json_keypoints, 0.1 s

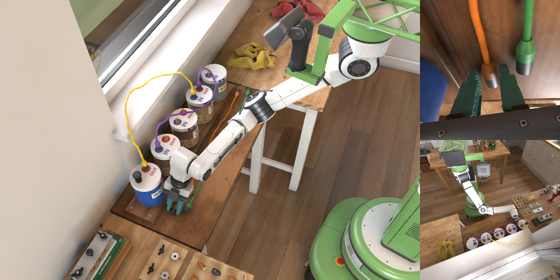R 671 561 819, 1 38 -92, -97 -22 -11, 28. Base. Camera 136 978 2041, 39 -48 -78, -81 -59 -5
{"arm": {"points": [669.3, 514.8, 930.2, 693.8, 566.3, 821.9, 647.6, 555.6, 816.9]}, "base": [0.0, 0.0, 0.000]}

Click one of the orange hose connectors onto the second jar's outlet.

{"arm": {"points": [669.1, 514.8, 930.2, 680.4, 563.1, 820.5, 661.0, 558.7, 818.4]}, "base": [0.1, 0.0, 0.000]}
